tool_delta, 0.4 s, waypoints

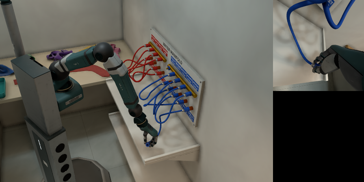R 64 1209 1143, -19 98 -5, 96 17 -23, 14, tips 12 33 126, 24 61 128, 2 63 130. Base. Camera 2046, 0 59 81, 100 0 0

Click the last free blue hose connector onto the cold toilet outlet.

R500521502521477451486t502534486i497485495m502482492 B500500500
